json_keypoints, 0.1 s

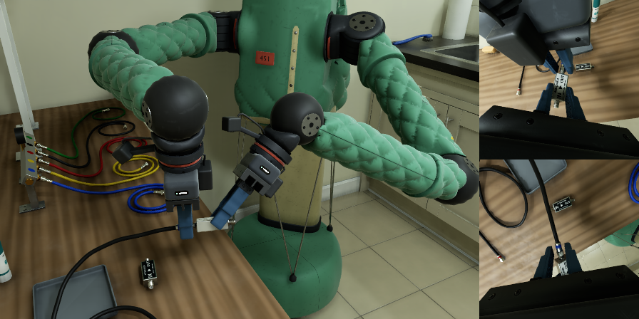R 963 64 136, -9 -5 -100, -89 -45 10, 22. L 934 110 140, 57 -46 -68, -82 -42 -40, 24. Camera 1457 336 534, -84 -30 -45, -33 94 -1
{"right": {"points": [973.3, 69.4, 255.1, 981.6, 73.4, 133.6, 943.8, 54.4, 137.8]}, "left": {"points": [866.3, 165.4, 221.4, 916.2, 100.5, 131.0, 952.2, 118.8, 148.4]}}

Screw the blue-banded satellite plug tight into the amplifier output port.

{"right": {"points": [949.7, 54.6, 256.2, 981.1, 71.1, 139.6, 943.4, 52.2, 134.5]}, "left": {"points": [904.4, 183.4, 232.3, 929.4, 105.4, 144.0, 947.4, 114.6, 143.3]}}
